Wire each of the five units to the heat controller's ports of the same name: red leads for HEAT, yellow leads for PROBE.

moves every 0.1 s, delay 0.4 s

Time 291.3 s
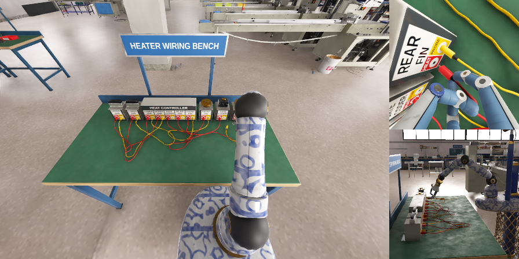C548 R574670410501589545499545411014t500527600i509501645m491501645e541567324 E500549

R500500506
R499500505501500500500
R500500504
R500499503501500500500
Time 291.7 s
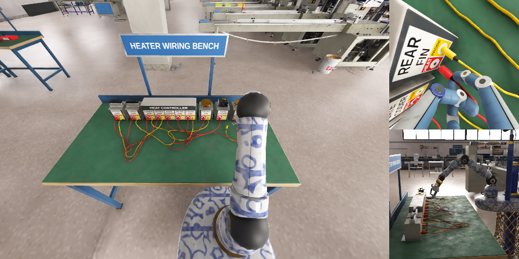C548 R574670412500587549500549413014t500528600i509501645m491501645e544566323 E500549

R500500502
hold
hold
R501499503
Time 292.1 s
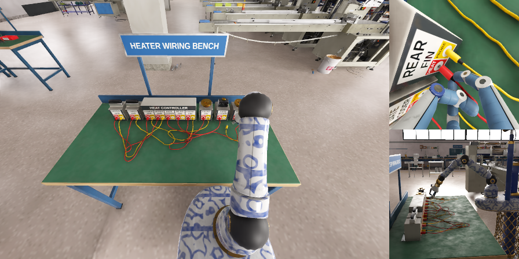C548 R574670413500586550500550414014t500528600i509502645m491502645e544567324 E500549

R501499506
R500498508
R500498509
R500498510
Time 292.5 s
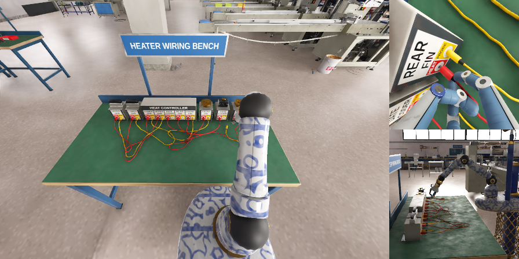C548 R574670414500586551500551414014t500527600i508503645m491502645e544567324 E500549

R500499511
R499499511
R500498510t500501501
R500499510t500501502i491491494m510491494
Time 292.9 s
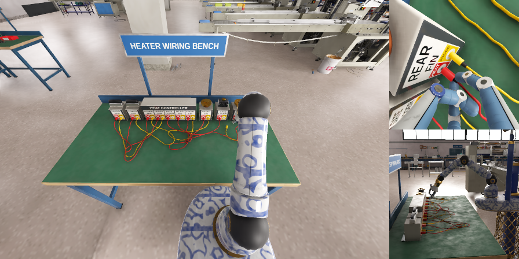C548 R575669416500586551500551414017t500528600i509506646m491506646e544569326 E500549

Ri491491494m510491494
R500500508t500499498
Ri491489494
hold
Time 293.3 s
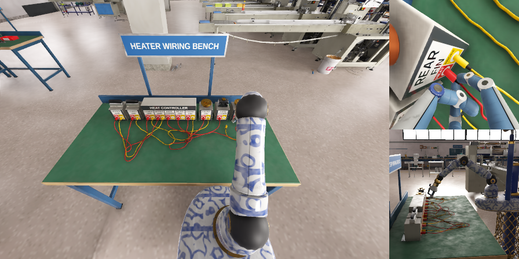C548 R575669418500586550500550414021t500528600i508510646m490510646e543570327 E500549

hold
R500502504
R500503500
R500503497
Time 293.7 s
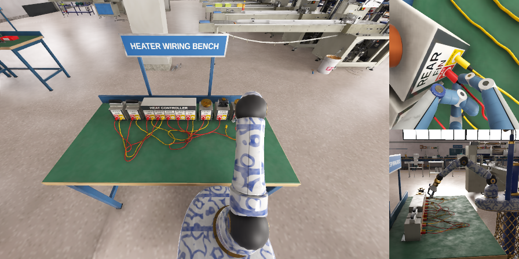C548 R575669418500587550500550413022t500527599i508512646m490512647e543570327 E500549

R500503496
R500502495t500501503
R500501495t500501502i490497495m510497495
R500501496t500500499i490499495m509499495
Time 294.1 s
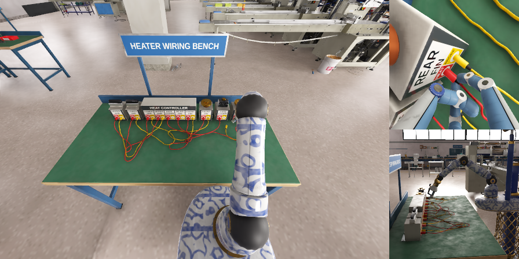C548 R575669417500586551500551414017t500527599i508507646m490507646e543569326 E500549

hold
hold
hold
Rt500500501i506503500m494503500
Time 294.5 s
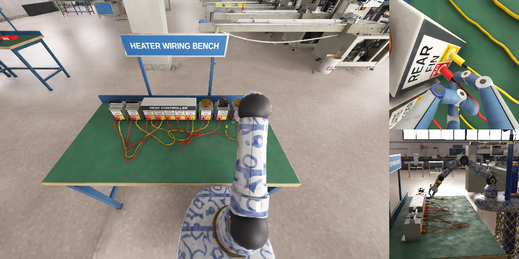C548 R574670415500586551500551414015t500528601i508502645m491502645e544568324 E500549

hold
Rt500500502i506504500m494504500
Rt500501502i506504500m494505500
Rt500501502i504504501m497504501
Ri502503502m500503502
Rt500499498i500502502
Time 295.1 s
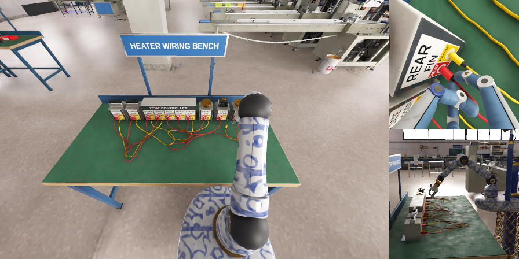C548 R574670415500586551500551414020t500527599i512504645m486504644e544568324 E500549

hold
Rt500499498
Rm501500500
hold
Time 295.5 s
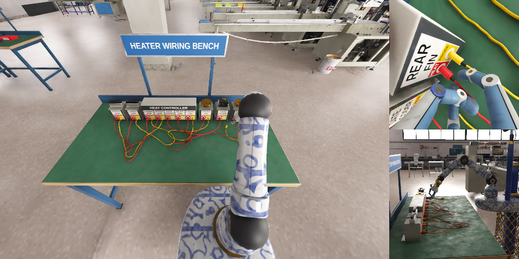C548 R574670415500586551500551414027t500528602i516507645m483508646e544568324 E500549

Rt500500501
R500500499
R500498494t500501502
R501496487500499500500t500501502
R501494481500492500500t500501502
R501494477499483500500
R502494477499472500500
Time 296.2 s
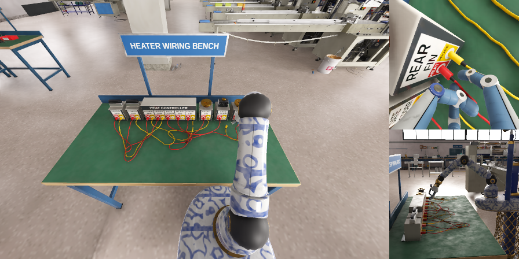C548 R574670414500586551500551414025t500527600i515507646m485509646e544567324 E500549

R502494478499464501500
R502495479499459501500
R501496481499457501500
R500496483499456501500
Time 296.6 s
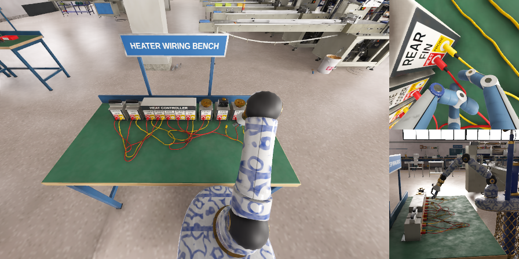C548 R574668406493586550514551415026t500529602i515508646m485509646e552562318 E500549

R501496485499456501500
R501496486499457500500
R500497487499457500500
R498497488499457500500
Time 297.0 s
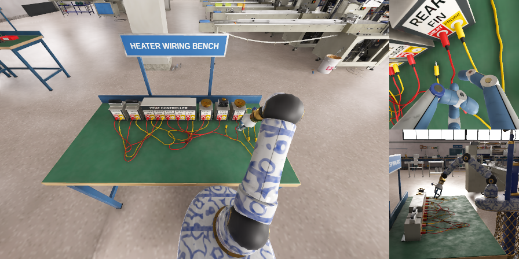C548 R574666398467586538559550436026t500529602i515508646m485509646e563565317 E500549

R498497488499457500500
R498497489499457500500
R497497489499457500500
R496497490499457500500
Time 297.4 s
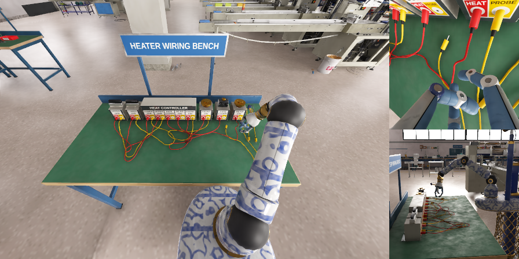C548 R574664392452587511585550482026t500529602i515508646m485509646e569575322 E500549

R495497490499457500500
R495497490499457500500
R494498490499457500500
R493497490499457500500
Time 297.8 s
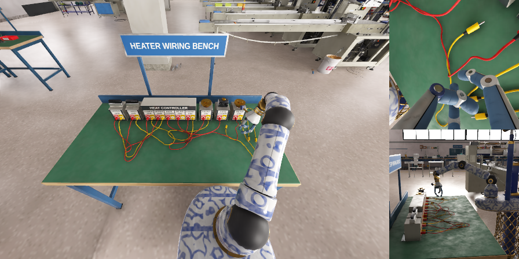C548 R573663386455587481580549535026t500529602i515508646m485509646e568585328 E500549

R492497490499458500500
R491498490499458500500
R491499490500457500500
R489499491500457500500
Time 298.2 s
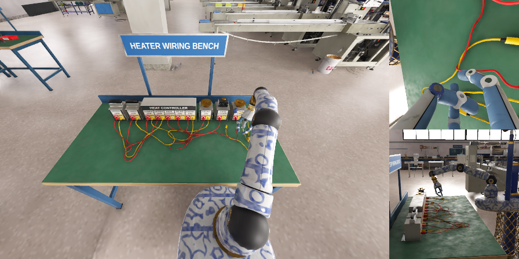C548 R571662381474587459545549575026t500529602i515508646m485509646e561588332 E500549

R488498493500457500500
R487498496500457500500
R487499498500458500500
R486499500500458500500
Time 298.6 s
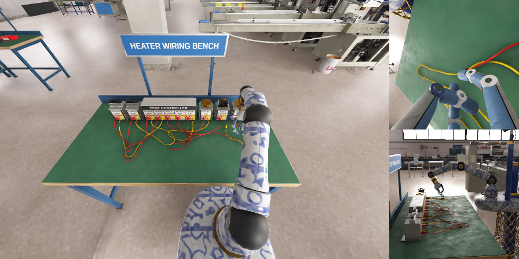C548 R569661377503588452493548587026t500529602i515508646m485509646e551579330 E500549

R487499503500458500500
R488499506499457500500
R490500508499457500500
R491500509500458501500
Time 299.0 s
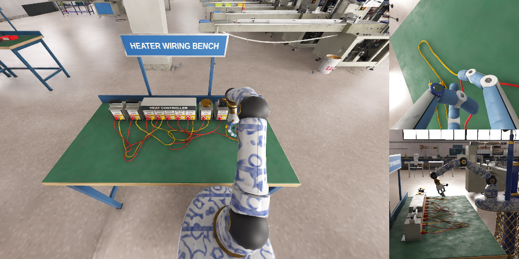C548 R564661375530588463444548568026t500529602i515508646m485509646e543568325 E500549

R492499510500458501500e503481482
R493499510500458501500
R494500511500458501500
R494500512500458501500
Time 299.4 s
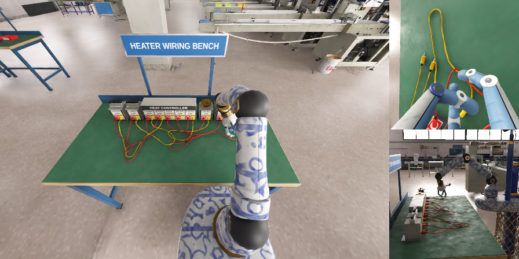C548 R560661379547588487415548522026t500529602i515508646m485509646e539560319 E500549

R494501513500458500500
R495502515499458500500
R495504516499459501500
R496506516500463501500
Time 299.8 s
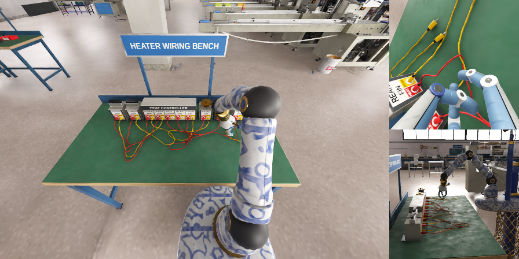C548 R556661384545588516417547469026t500529602i515508646m485509646e541554312 E500549

R498508515500468501500
R499510514500475501500
R501511513500481501500
R502511510500489501500
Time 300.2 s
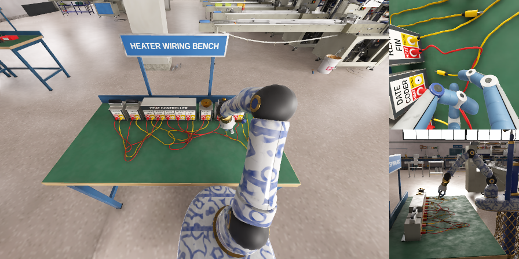C548 R554662391528588538449547428026t500529602i515508646m485509646e548552308 E500549

R503510507
R501506504
hold
hold
